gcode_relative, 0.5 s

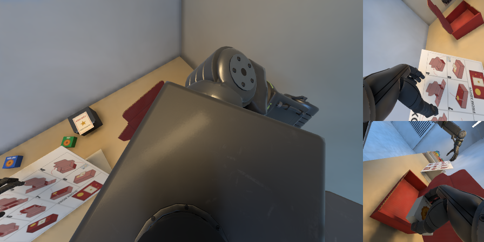R 185 -318 954, 16 -1 -99, 47 88 7, 53, tips 13 8 105, 18 73 105, 4 73 105, -10 73 103, -23 69 92. L 506 218 1063, 24 6 -97, -24 97 0, 67, tips 13 1 104, 18 -79 105, 3 -79 105, -11 -80 102, -23 -79 90. Base. Head -66 68. Camera 74 -52 1488, 15 -34 -93, -91 -40 0

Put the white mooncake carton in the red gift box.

T1 G91 G1 X-2.6 Y45.0 Z-84.5 A-0.1 B0.2 C8.3 S38.0
T2 G91 G1 X0.0 Y0.3 Z0.0 A0.0 B0.0 C0.0 S67.8
